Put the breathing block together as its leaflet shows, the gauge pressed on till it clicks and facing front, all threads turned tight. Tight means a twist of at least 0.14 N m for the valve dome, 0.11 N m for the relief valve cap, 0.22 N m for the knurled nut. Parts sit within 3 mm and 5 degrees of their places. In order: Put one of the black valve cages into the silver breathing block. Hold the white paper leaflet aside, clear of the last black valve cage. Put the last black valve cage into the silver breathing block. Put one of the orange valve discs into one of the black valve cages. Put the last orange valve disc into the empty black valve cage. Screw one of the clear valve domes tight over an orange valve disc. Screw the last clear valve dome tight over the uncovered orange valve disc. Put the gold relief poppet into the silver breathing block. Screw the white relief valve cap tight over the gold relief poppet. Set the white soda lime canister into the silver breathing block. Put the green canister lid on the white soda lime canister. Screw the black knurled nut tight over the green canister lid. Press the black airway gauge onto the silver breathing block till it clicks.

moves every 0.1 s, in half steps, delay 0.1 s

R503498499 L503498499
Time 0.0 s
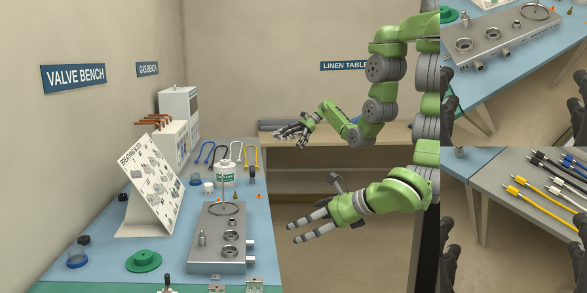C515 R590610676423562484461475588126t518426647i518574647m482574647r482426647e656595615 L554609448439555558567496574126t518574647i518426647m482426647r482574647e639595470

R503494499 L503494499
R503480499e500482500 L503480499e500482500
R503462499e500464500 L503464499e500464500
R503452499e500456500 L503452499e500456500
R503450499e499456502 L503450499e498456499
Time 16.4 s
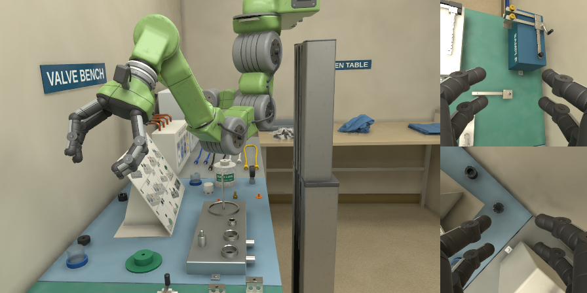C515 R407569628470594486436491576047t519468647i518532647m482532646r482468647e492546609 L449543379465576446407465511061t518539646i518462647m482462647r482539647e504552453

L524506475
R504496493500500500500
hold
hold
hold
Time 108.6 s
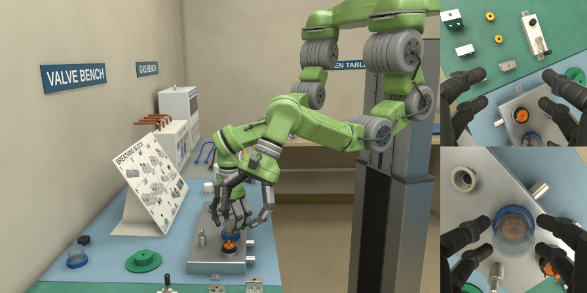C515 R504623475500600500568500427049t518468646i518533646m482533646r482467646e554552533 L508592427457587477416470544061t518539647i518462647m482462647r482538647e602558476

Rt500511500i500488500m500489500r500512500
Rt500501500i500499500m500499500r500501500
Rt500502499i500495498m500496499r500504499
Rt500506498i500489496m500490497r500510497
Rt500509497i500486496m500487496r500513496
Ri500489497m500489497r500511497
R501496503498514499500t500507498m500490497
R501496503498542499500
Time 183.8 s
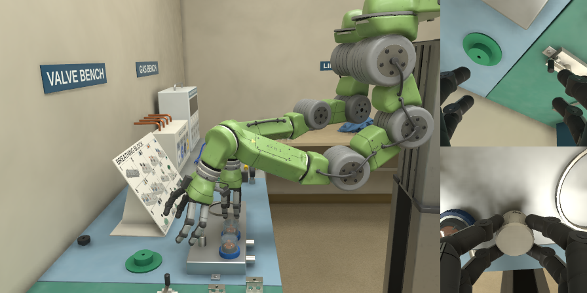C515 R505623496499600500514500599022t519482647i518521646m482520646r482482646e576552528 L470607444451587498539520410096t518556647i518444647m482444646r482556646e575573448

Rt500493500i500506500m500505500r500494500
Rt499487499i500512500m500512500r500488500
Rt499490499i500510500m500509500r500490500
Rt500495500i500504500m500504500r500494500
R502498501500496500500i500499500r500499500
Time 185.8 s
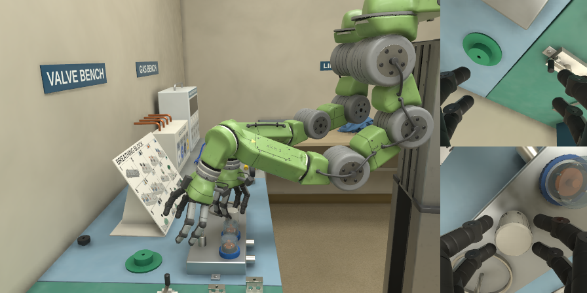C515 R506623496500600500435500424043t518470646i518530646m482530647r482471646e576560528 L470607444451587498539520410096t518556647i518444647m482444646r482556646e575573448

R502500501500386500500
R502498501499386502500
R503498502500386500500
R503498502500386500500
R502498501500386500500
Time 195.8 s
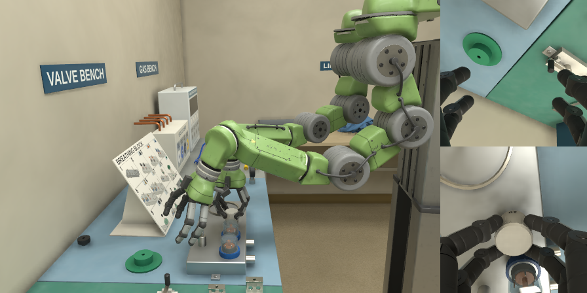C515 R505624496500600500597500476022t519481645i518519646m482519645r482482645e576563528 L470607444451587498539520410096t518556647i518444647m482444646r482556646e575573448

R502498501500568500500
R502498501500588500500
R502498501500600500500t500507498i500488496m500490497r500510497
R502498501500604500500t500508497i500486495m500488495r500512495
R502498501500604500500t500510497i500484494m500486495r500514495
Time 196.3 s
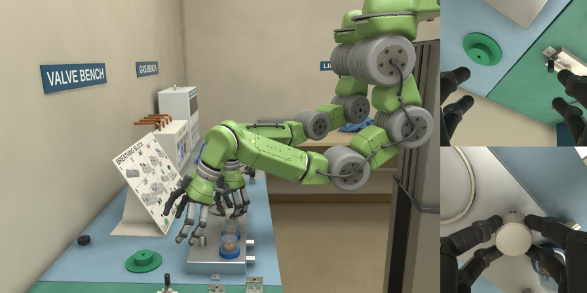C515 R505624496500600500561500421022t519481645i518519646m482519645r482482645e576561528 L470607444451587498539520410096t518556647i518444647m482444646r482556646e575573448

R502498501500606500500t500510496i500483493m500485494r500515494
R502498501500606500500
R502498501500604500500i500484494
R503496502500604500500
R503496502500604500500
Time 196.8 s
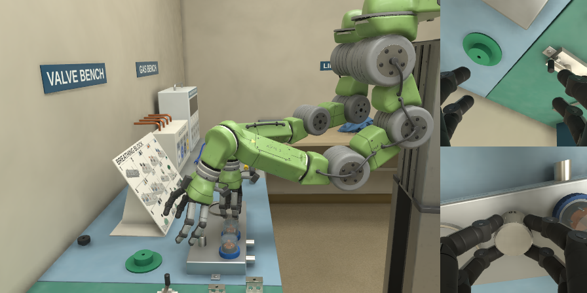C515 R505624496500600500467500405021t519482645i518519646m482518645r482482645e575556528 L470607444451587498539520410096t518556647i518444647m482444646r482556646e575573448

R502498501500606500500
R502498501500606500500
R503496502500606500500
R502496501500606500500
R503496499500604500500
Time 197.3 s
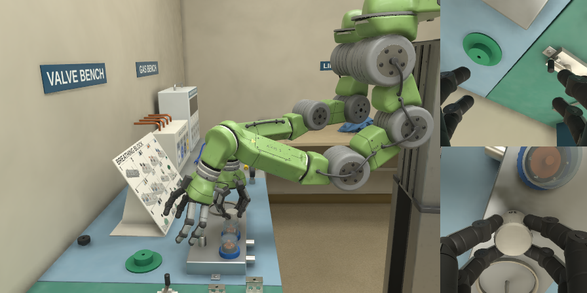C515 R505624496501600500403500476021t519482645i518519646m482518645r482482645e575552528 L470607444451587498539520410096t518556647i518444647m482444646r482556646e575573448

R503496499499604502500
R503496499499604502500
R502496501500604500500
R502498501501604498500
R503496499500606500500
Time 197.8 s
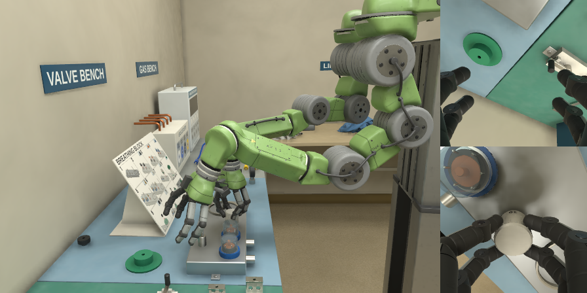C515 R505625496500600499427501568021t519482645i518518646m482518645r482482645e575548528 L470607444451587498539520410096t518556647i518444647m482444646r482556646e575573448

R502496501502604501500
R502498501500604500500
R502496501500582500500
R502496501500540500500
Rt499508497i500487495m500490496r500512495
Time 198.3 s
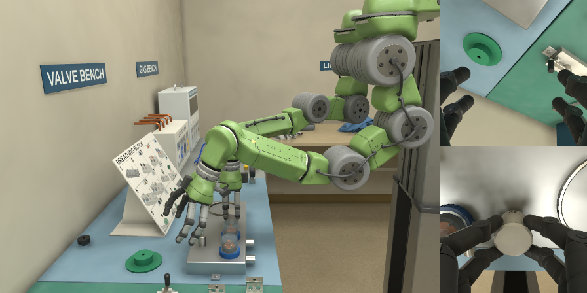C515 R505625496500600500510500599021t519482645i518518646m482518645r482482645e574546527 L470607444451587498539520410096t518556647i518444647m482444646r482556646e575573448

Rt499506498i500489496m500492497r500510496
Rt499508497i500487495m500490496r500512495
Rt500504499i500493498m500494498r500506498
Rt501500500i500499500m500499500r500501500
Rt500499500i500501500m500501500r500499500
Rt500498500i500501500m500501500r500499500
R502498501t500498500i500502500m500502500r500498500
Rt500497500i500502500m500502500r500498500
Rt500493500i500508500m500508500r500492500
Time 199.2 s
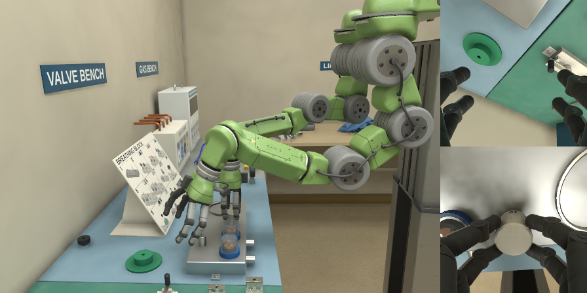C515 R505624496500600500514500599026t519479646i518521646m482521646r482479646e574546527 L470607444451587498539520410096t518556647i518444647m482444646r482556646e575573448

Rm500509500r500490500
Rt499495501m500507501r500493501
Rm500503501
R503500502500486500500t499498501
R502500501500462500500r500501500
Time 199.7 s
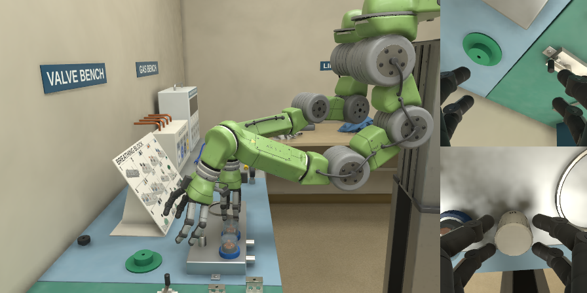C515 R505624496500600500514500599041t519471646i518529646m482530646r482470647e574546527 L470607444451587498539520410096t518556647i518444647m482444646r482556646e575573448

R502498501500434500500
R502496501499410502500
R503498502499398502500
R503500502500398500500
R502498501500396500500
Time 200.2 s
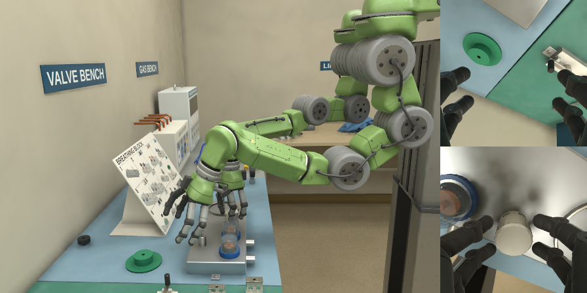C515 R505624496500600500450500587042t518471647i518529646m482530647r482471647e575549528 L470607444451587498539520410096t518556647i518444647m482444646r482556646e575573448

R502498501499394502500
R503500502500396500500
R503498502500396500500
R502498501500396500500
R502500501500396500500
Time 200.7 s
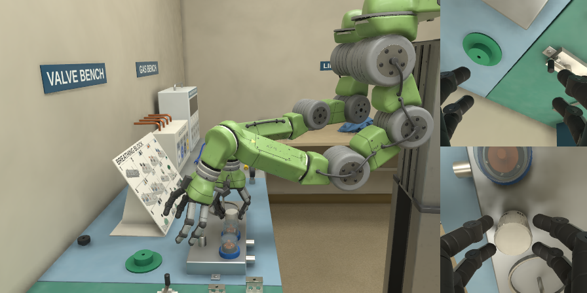C515 R505624496500600500400500506042t518471647i518529646m482530647r482471647e575552528 L470607444451587498539520410096t518556647i518444647m482444646r482556646e575573448

R502498501500394500500
R503498502500394500500
R504500501500396500500
R502500501499396502500
R502498501500396500500
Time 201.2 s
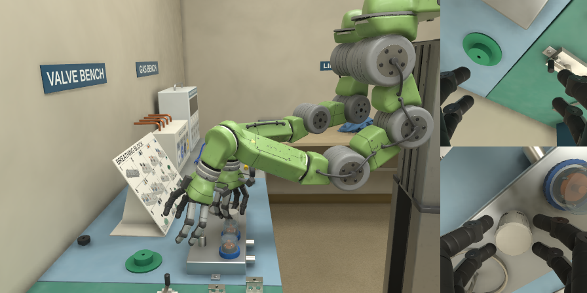C515 R505624496500600500441500419042t518471647i518529646m482530647r482471647e576556528 L470607444451587498539520410096t518556647i518444647m482444646r482556646e575573448

R502498501500396500500
R502498501500396500500
R503498502500394500500
R503498502500396500500
R502500501500396500500
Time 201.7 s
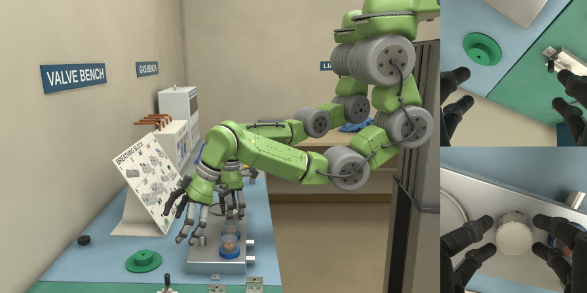C515 R505624496500600500535500406042t518471647i518529646m482530647r482471647e576559528 L470607444451587498539520410096t518556647i518444647m482444646r482556646e575573448

R502498501500396500500
R502498501500394500500
R503498502499418502500
R503498502499462502500
R504500501
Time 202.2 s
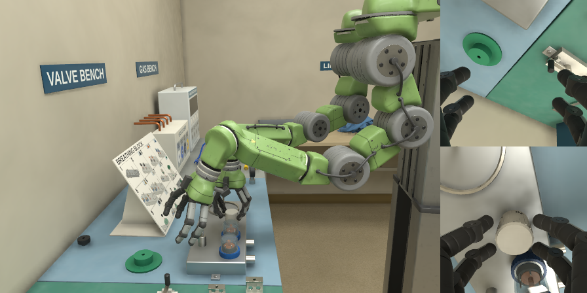C515 R505624496500600500596500472042t518471647i518529646m482530647r482471647e576563528 L470607444451587498539520410096t518556647i518444647m482444646r482556646e575573448

R503500499500500500500
R502498501
Rt500506500i500495500m500494500r500506500
Rt500512500i500489500m500489500r500511500
Rt500502500i500498500m500498500r500502500
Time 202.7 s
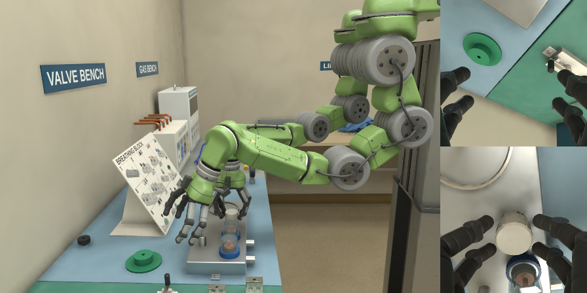C515 R505624496500600500597500476037t518474647i518527646m482527647r482473647e576563528 L470607444451587498539520410096t518556647i518444647m482444646r482556646e575573448

Rt500507497i500490497m500490497r500510497
Rt500504500i500497500m500496500r500504500
Ri500497501
Rt500502499i500496499m500496499r500504499
Rt500507496i500486495m500487495r500513495
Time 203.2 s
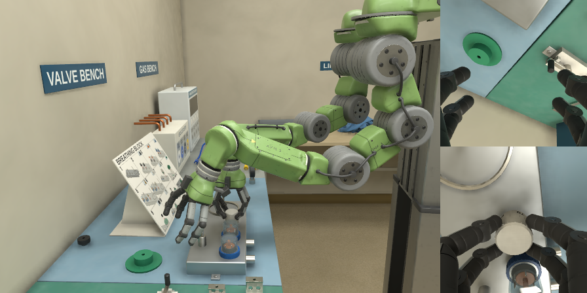C515 R505624496500600500597500476025t518480647i518522647m482521647r482480647e576563528 L470607444451587498539520410096t518556647i518444647m482444646r482556646e575573448

Rt500513494i500478491m500478491r500521491
Rt500514494
R502498501500514500500t500513495
R502498501500538500500m500481492
R502498501500566500500
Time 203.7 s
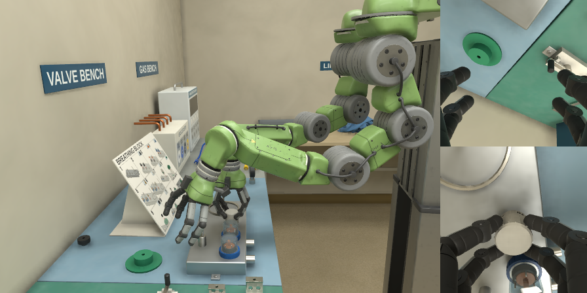C515 R505624496500600500596500472021t519482645i518519645m482518645r482482645e576563528 L470607444451587498539520410096t518556647i518444647m482444646r482556646e575573448

R502498501500588500500
R502498501500600500500
R502498501500602500500
R503498502500604500500
R503498502500604500500
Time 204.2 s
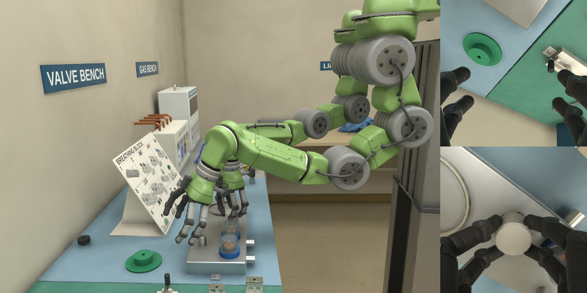C515 R505625496500600500546500411021t519482645i518519645m482518645r482482645e576559528 L470607444451587498539520410096t518556647i518444647m482444646r482556646e575573448

R503498502500604500500
R503498502500604500500
R502498501500604500500
R502498501500602500500
R503498502500604500500
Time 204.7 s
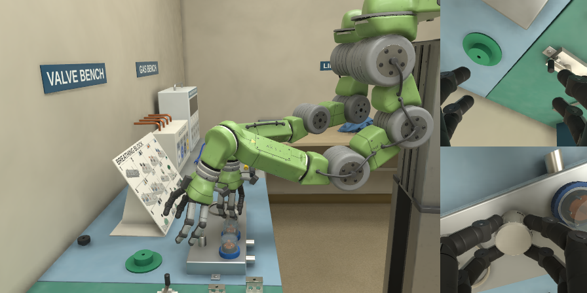C515 R505625496500600500451500413021t519482645i518519645m482518645r482482645e575555528 L470607444451587498539520410096t518556647i518444647m482444646r482556646e575573448

R502498501500604500500
R502498501500604500500
R503498499500604500500
R503498499500604500500
R502498501500604500500
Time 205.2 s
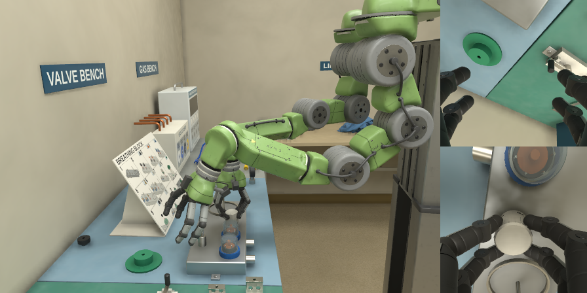C515 R505625496501600500400501492021t519482645i518518645m482518645r482482645e575551528 L470607444451587498539520410096t518556647i518444647m482444646r482556646e575573448

R502498501500604500500
R503498499500604500500i501481492m501482493r501519492
R503498499502592501500
R502498501500570500500
R502498501500556500500
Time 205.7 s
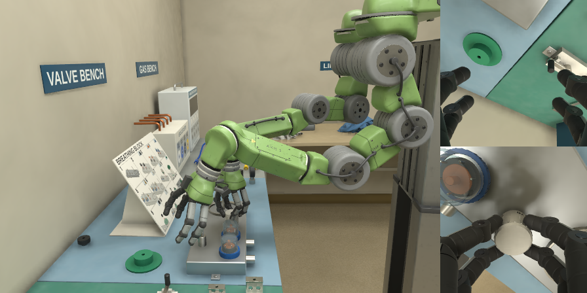C515 R505625496500600500435500576021t519481645i518518645m482518645r482482645e574547527 L470607444451587498539520410096t518556647i518444647m482444646r482556646e575573448

R502498501500554500500
R500498500500542500500i501482492m501484493r501517493
hold
Ri501484494m501483493r501518493e509550504
R502498501499504502500
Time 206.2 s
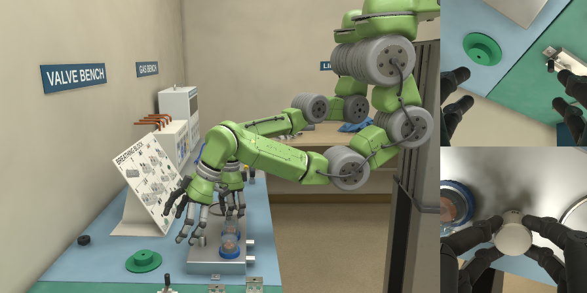C515 R505625496501600500468500595018t519482645i518517645m482517645r482483645e574547527 L470607444451587498539520410096t518556647i518444647m482444646r482556646e575573448

Ri501484493m501482492r501518492
hold
Rt500506498i501492497m501491497r501509497
R502496501t500501500i500500501m500500501r500501500
Rt500499500i500501500m500501500r500499500
R502496501t500499500i500501500m500501500r500499500
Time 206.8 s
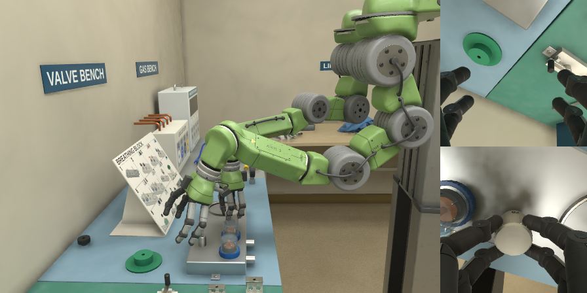C515 R505625496500600499469501595021t519481646i518518646m482519646r482482646e574547527 L470607444451587498539520410096t518556647i518444647m482444646r482556646e575573448

Rt500498499i500501499m500501499r500499499
Rt500498499i500502499m500502499r500498499
Rt500493500i500507500m500507500r500493500
Rt500494501i500509501m500509501r500492501
Ri500507501m500506501r500493501
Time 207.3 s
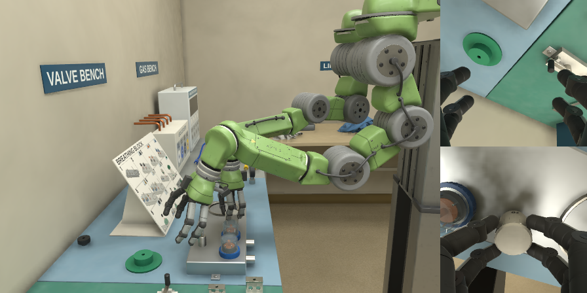C515 R505624496500600499470501595031t519476645i518523645m482524645r482476645e574547527 L470607444451587498539520410096t518556647i518444647m482444646r482556646e575573448

Rt499498501i500503501r500497501
hold
hold
R503486502
R503468502
R503438507502502501500
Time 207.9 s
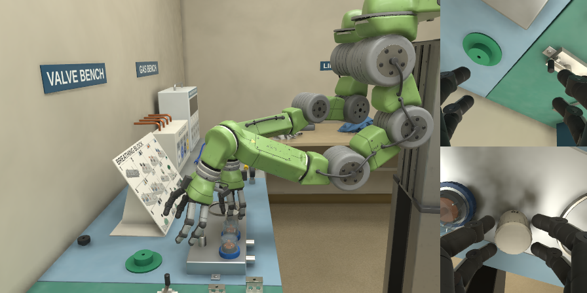C515 R505623496500600499470501595039t518472646i518528646m482528646r482472647e575546528 L470607444451587498539520410096t518556647i518444647m482444646r482556646e575573448

R503408514
R502390526501504503500
R501390542502508504500
R501414570506516509500
R501442599508520513500
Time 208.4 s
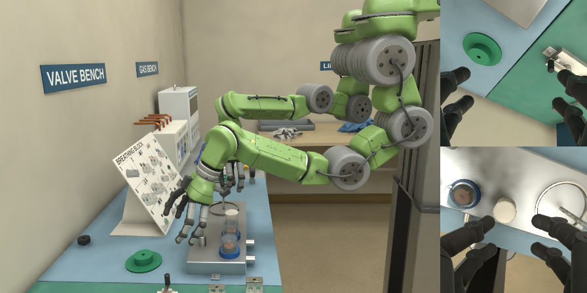C515 R505600501497600500474499596039t518472646i518528646m482528646r482472647e578540531 L470607444451587498539520410096t518556647i518444647m482444646r482556646e575573448

R501472618508524513500
R502490624507526514500
R502500626508526517500
R501502625508526517500
R502502624507526519500
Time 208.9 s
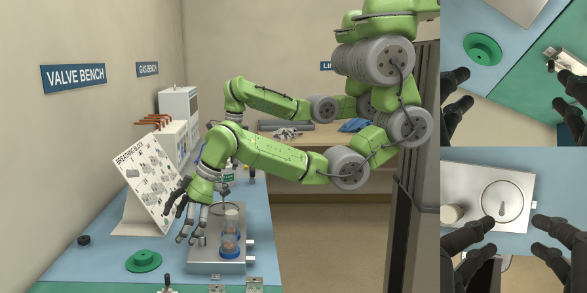C515 R504592532484598508496491600039t518472646i518528646m482528646r482472647e588550540 L470607444451587498539520410096t518556647i518444647m482444646r482556646e575573448

R502502624506526521500
R502506624506524521500
R501510625506524521500
R502518624504524519500
R501524621503524521500
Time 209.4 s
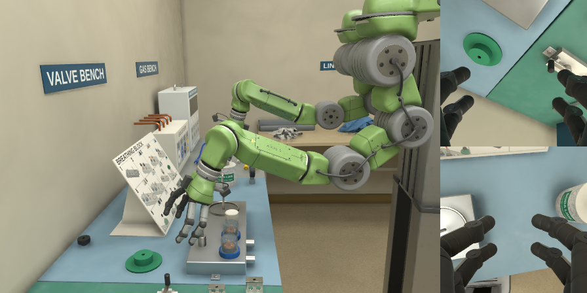C515 R503593566470594517521489597039t518472646i518528646m482528646r482472647e596557547 L470607444451587498539520410096t518556647i518444647m482444646r482556646e575573448

R500532620503524521500
R501538618502522523500
R500544615502522523500
R502548609503520521500
R502544590501516517500
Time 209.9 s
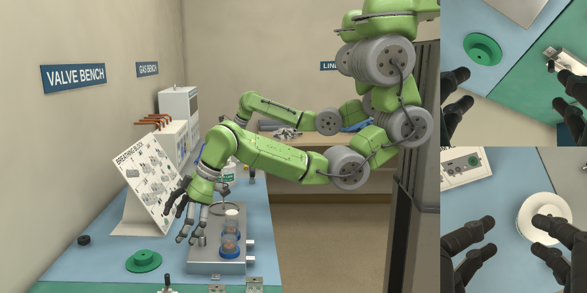C515 R502603599457587525543495590039t518472646i518528646m482528646r482472647e599564552 L470607444451587498539520410096t518556647i518444647m482444646r482556646e575573448

R502534566500512514500
R500518536
R502506511502502504500
hold
hold
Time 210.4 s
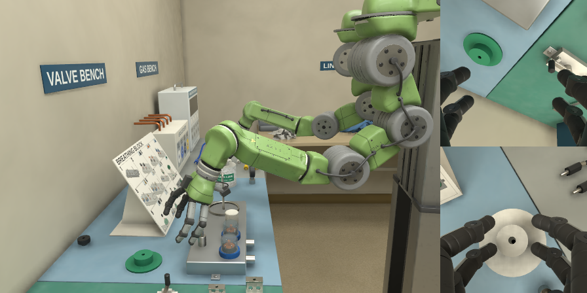C515 R502610614451582529551500586039t518472646i518528646m482528646r482472647e598568555 L470607444451587498539520410096t518556647i518444647m482444646r482556646e575573448

R501498498
hold
R501500498
R499500497
hold
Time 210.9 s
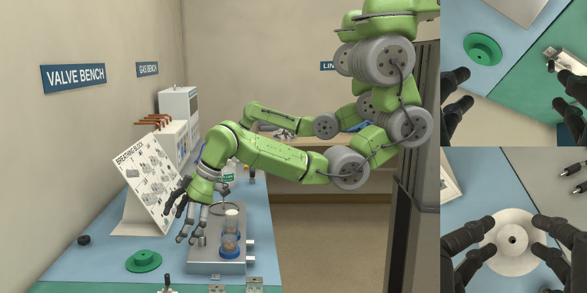C515 R502610614451582529552500586039t518472646i518528646m482528646r482472647e599568555 L470607444451587498539520410096t518556647i518444647m482444646r482556646e575573448

hold
hold
R505512496t500494500i500506500m500506500r500495500
R506528494t500488500i500512500m500511500r500489500
R505536496t500484500i500516500m500516500r500484500
R504538498t500483500i500518500m500518500r500482500
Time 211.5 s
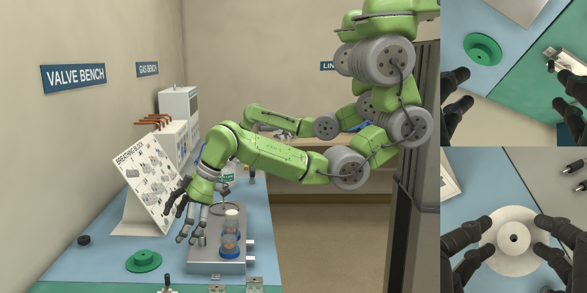C515 R502613613451582529552500586050t518467647i518533646m482533646r482467647e599569555 L470607444451587498539520410096t518556647i518444647m482444646r482556646e575573448

R507546497t500483500i500518500m500521500r500479500
R507560497t500483500i500518500m500530500r500469500
R506570499t500485500i500516500m500539498r500460498
R507576500m500543497r500456496
R508578503m500543493r500465494
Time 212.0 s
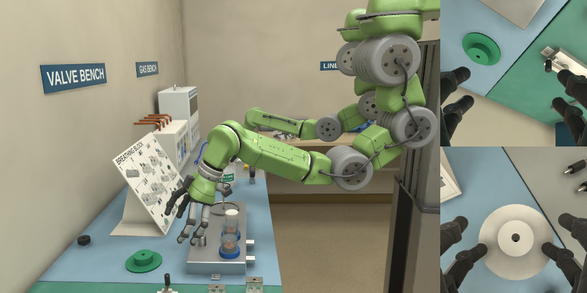C515 R502614612448580531552500586104t518440647i518560647m482543646r482453648e599570555 L471606443450587499539521410096t518556647i518444647m482444646r482556646e575573448

Rr500500499
Ri500494502m500495504r500512503
Ri500491503m500487508
Ri500490503m500481508r500507502
Ri500497501m500481506
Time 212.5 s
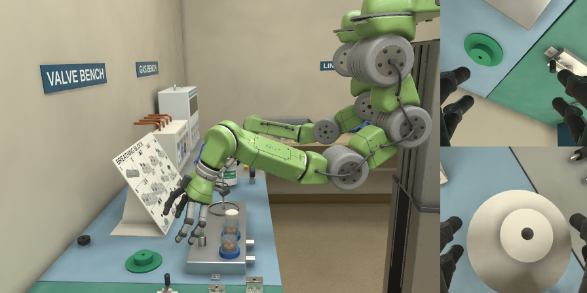C515 R503625613452582530551498586116t518435647i518567646m482585641r482432646e599572554 L470607445451587498539520410096t518556647i518444647m482444646r482556646e575573448

Rt500500501i500497501m500492504r500505502
R503494499t500499500i500499500m500498502r500503501
R502488501t500497500i500503500r500499501
R501478503t500496500i500506500m500499500r500496500
R500470500i500507500r500496500
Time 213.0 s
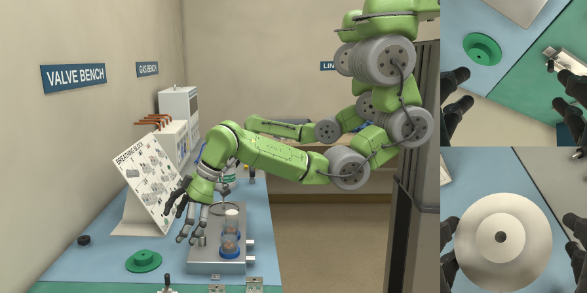C515 R503623612451582530552500586114t518433647i518563647m482571647r482434647e600572554 L470607444451587498539520410096t518556647i518444647m482444646r482556646e575573448

R501466498i500504499
R503464499
R503464499
R503466499
R500470500
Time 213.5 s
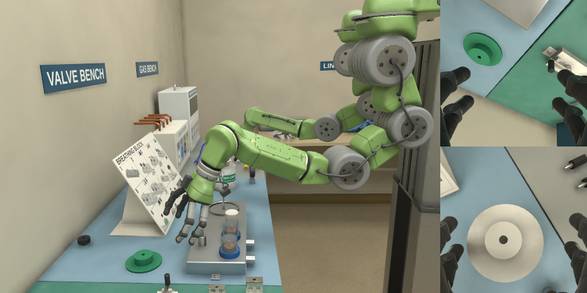C515 R503614613451582530552500586124t518430647i518570646m482570647r482430647e600569554 L470607444451587498539520410096t518556647i518444647m482444646r482556646e575573448

R500476500
R503486499
R503494499
hold
hold
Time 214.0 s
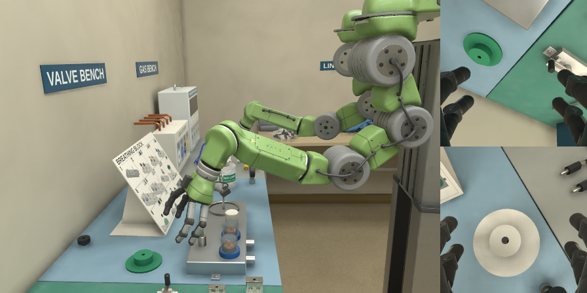C515 R503610613451582529552500586124t518430647i518570646m482570647r482430647e599568555 L470607444451587498539520410096t518556647i518444647m482444646r482556646e575573448

R501500498i500499501
R499510487t500505500i500495501m500496500r500504500
R497522479i500495500
R498532484m500496500r500504500
R502540494t500502500i500495501m500495501r500505501
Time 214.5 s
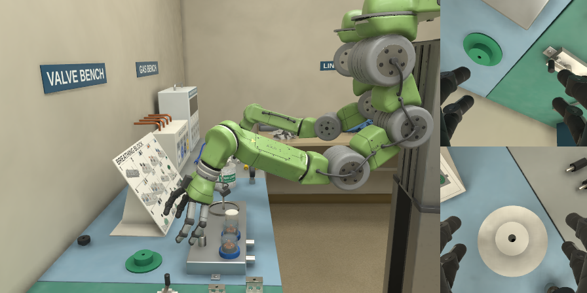C515 R502613610451582529552500586115t518434647i518565647m482566647r482434647e600568554 L470607444451587498539520410096t518556647i518444647m482444646r482556646e575573448

R501544498t500499500i500501500m500499500r500501500
R503544499t500502501i500494501m500495501r500506501
R503532499t500510502i500484502m500485502r500516502
R503522499t500503500i500497500m500498500r500502500
R503510499t500497498i500507498m500506498r500493498
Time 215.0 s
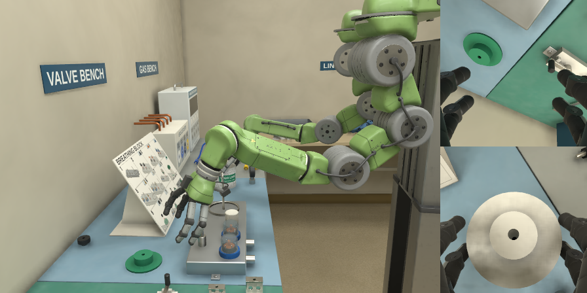C515 R502624610451582529552500586098t518441649i518555649m482556649r482445649e600571553 L470607444451587498539520410096t518556647i518444647m482444646r482556646e575573448

Ri500511498m500511498
Rm500506499
hold
Rt500508500i500497500m500498500r500503500
R503500499i500495500m500496500r500505500
Rt500505500i500495500r500505500
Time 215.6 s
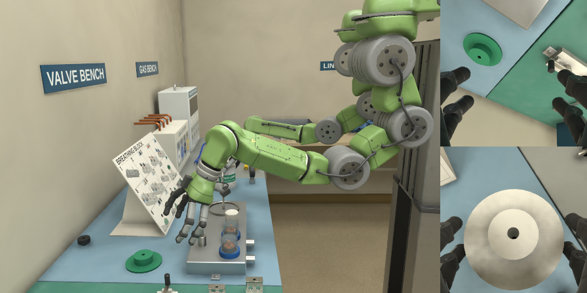C515 R502624610451582529552500586111t518437646i518564647m482565647r482436646e600572553 L470607444451587498539520410096t518556647i518444647m482444646r482556646e575573448

Ri500495500m500496500r500505500
Ri500495500m500496500r500506500
Ri500495500m500496500r500506500
Rt500502500i500495500m500496500r500506500
Rt500503500i500495500m500496500r500506500
